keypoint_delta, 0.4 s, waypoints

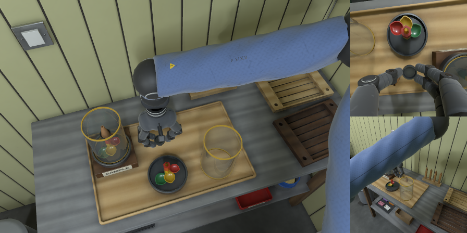R -60 876 461, 0 100 1, -99 0 -13, 27, tips 0 -25 176, 15 25 178, -15 24 178. Base. Camera 982, -1 85 53, 100 1 0

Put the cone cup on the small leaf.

R521438430486500485515500509t500508498i500495498m500494498 B500500500
